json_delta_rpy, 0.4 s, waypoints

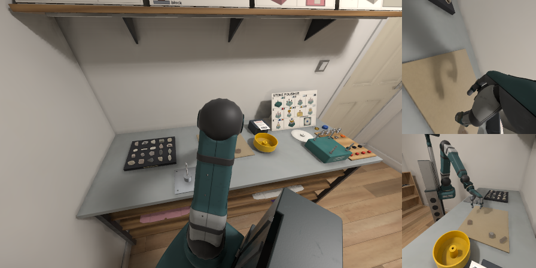R 281 -464 832, -24 -37 -90, 84 -55 0, 30, tips 15 16 125, 15 78 125, 7 43 74. Base. Head -51 39. Camera -6 106 1443, 49 -60 -63, -78 -63 0

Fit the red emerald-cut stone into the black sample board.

{"arm": {"position": {"x": -76.8, "y": -80.0, "z": -15.2}, "rotation": {"roll": -10.3, "pitch": 6.6, "yaw": -1.4}, "thumb": {"thumb_x": 0.1, "thumb_y": 0.0, "thumb_z": 0.0}, "index": {"index_x": 0.0, "index_y": 0.1, "index_z": 0.0}, "middle": {"middle_x": 0.0, "middle_y": 0.1, "middle_z": -0.4}}, "head": {"pan": 0.1, "tilt": 0.0}}
